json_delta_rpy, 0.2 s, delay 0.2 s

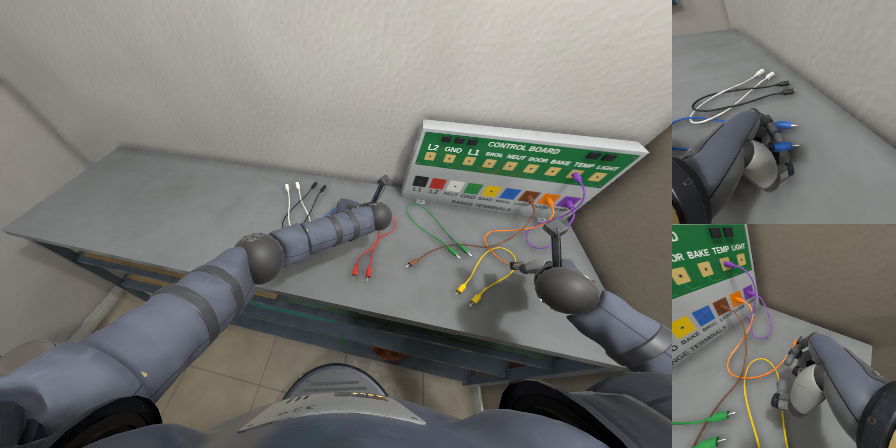R 379 -481 93, 57 0 -82, 0 -100 0, 13, tips 17 27 106, 17 67 108, 7 43 74, -10 40 66, -22 39 59. L 653 -80 -1, 51 -24 -82, -43 -90 -1, 2, tips 18 -36 106, 18 -61 107, 6 -43 69, -10 -40 63, -21 -40 55. Base. Head -2 52. Camera 125 -2 596, 62 -2 -79, -3 -100 0

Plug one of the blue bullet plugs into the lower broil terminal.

{"left": {"position": {"x": -0.2, "y": -0.6, "z": 2.1}, "grip": 0.00, "thumb": {"thumb_x": 1.5, "thumb_y": -12.3, "thumb_z": -7.7}, "index": {"index_x": 2.3, "index_y": 10.6, "index_z": -6.9}, "ring": {"ring_x": 0.1, "ring_y": 0.0, "ring_z": -2.2}, "little": {"little_x": 0.2, "little_y": -0.5, "little_z": -1.3}}}
